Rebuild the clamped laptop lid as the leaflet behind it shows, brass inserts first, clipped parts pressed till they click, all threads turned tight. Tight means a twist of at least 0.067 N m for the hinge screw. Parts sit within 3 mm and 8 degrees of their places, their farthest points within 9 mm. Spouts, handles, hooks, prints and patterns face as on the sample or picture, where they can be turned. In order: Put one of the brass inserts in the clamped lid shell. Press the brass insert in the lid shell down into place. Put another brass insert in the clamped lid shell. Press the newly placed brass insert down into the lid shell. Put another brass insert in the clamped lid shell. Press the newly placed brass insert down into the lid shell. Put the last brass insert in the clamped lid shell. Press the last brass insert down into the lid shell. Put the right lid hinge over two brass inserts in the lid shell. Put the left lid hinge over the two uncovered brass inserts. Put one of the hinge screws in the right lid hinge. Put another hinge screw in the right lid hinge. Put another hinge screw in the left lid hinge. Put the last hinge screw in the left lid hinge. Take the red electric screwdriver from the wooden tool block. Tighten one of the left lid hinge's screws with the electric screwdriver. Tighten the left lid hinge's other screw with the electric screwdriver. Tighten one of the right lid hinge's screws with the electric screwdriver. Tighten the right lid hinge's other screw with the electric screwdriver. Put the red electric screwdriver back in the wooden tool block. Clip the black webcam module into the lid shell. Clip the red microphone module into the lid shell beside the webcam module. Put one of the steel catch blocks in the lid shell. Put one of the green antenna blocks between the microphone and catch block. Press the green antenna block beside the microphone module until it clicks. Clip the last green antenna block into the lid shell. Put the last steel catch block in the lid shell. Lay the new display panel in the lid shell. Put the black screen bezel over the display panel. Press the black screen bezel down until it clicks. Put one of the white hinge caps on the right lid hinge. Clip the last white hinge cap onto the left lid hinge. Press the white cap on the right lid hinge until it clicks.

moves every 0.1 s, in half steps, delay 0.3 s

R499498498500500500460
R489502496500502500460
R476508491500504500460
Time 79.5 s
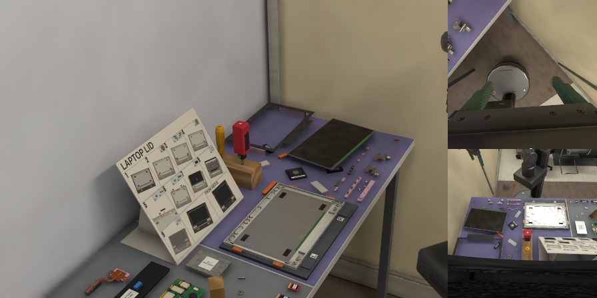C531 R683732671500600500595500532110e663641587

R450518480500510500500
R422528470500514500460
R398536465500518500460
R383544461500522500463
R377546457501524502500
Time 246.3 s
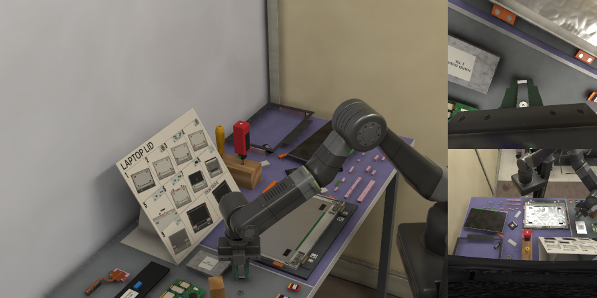C531 R496784548501600500600499494017e572673555

R498460531500476500500
R494478553500462500500
R493492570500450500500
R491498580500442500500
R491498585500438500500
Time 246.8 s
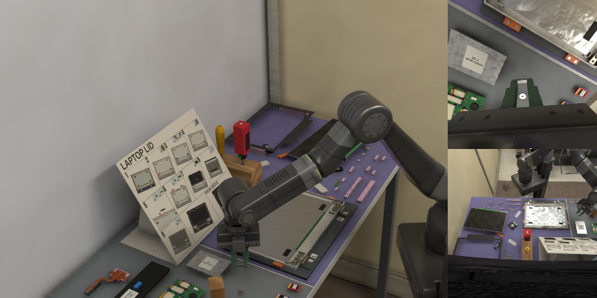C531 R495774552500600500600500507017e576669560

R492498584500436500500
R492498584500438500500
R491500580500440500500
R492508569500448500500
R495514554500458500500
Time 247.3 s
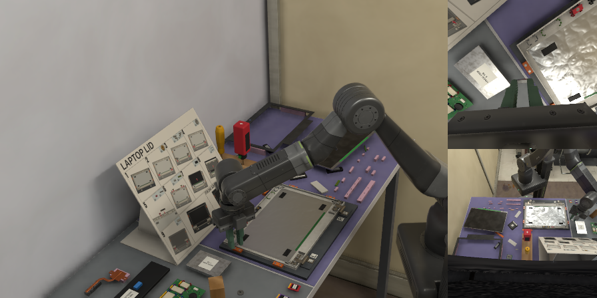C531 R492773574500600500581500558017e573669570

R499520533501476502500
R500524515501490502500
R502518504
hold
hold
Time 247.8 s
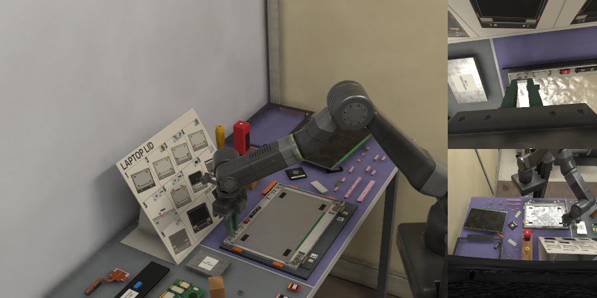C531 R491777588500600500555500584017e570672576

hold
R504502498
R503506497
R504508498
R503508501
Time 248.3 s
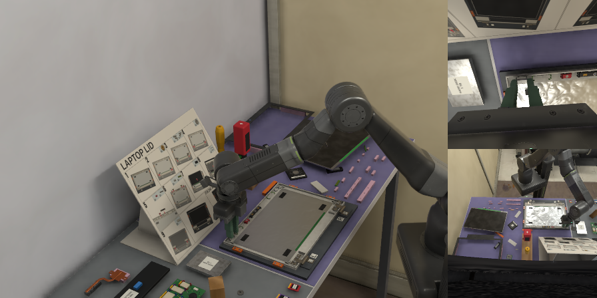C531 R491779588500600500554500584017e570672576

R501506502
hold
hold
hold
R503498501500500500507
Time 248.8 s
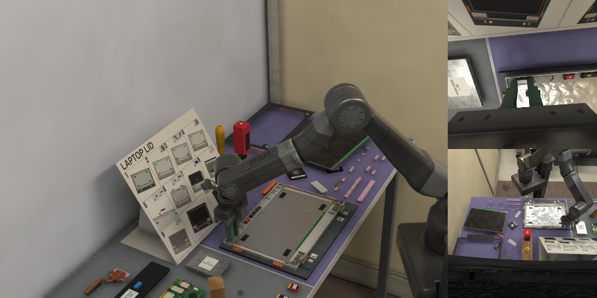C531 R491781588500600500554500584017e569673576

hold
hold
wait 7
R503490501
R503476501
R509466507
